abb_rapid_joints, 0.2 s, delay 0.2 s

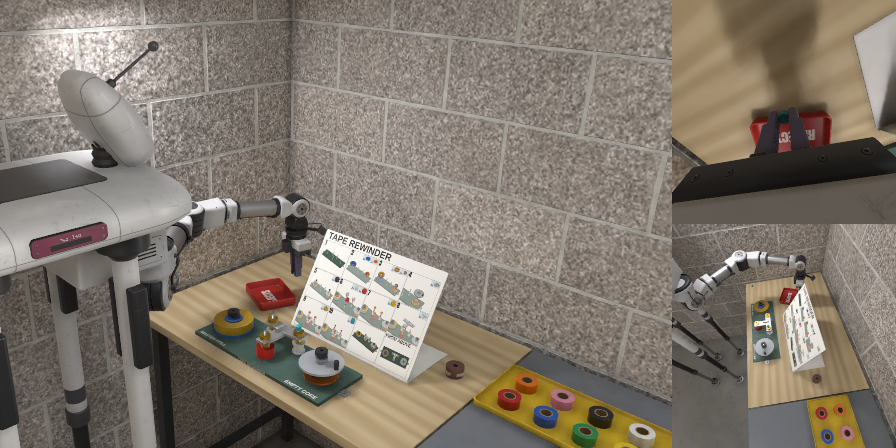R joints -46 95 98 62 82 84 0, 873 171 78, 1 0 -100, -27 -96 -1, 14. Torso joints 642. Base. Camera -472 -1221 996, 69 63 -36, 68 -73 3
MoveAbsJ [-45.9,94.8,98.1,62.4,82.3,84.4,-0.3], vmax, fine, tool0;
g_MoveTo 14.5;
Set_torso [641.7];
Set_base [0.0,0.0,0.0];

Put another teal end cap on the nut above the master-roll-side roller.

MoveAbsJ [-57.4,100.3,94.7,86.8,79.3,85.7,-12.3], vmax, fine, tool0;
g_MoveTo 0.0;
